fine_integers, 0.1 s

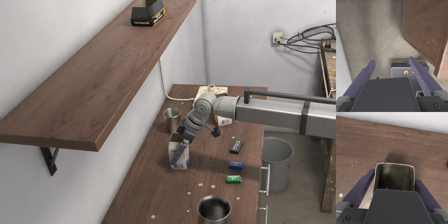R 877 -274 892, 49 3 -87, 6 -100 0, 80. L 648 222 861, 0 0 -100, 8 -100 0, 80. Camera 553 648 1702, 29 -79 -54, -96 -27 -12
87727,-27445,89194,-30221,-917,-7963,8000,64819,22226,86116,-31385,-1309,54,8000

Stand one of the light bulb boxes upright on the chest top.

87724,-27461,89235,-30227,-919,-7940,5800,64810,22223,86140,-31384,-1312,51,8000
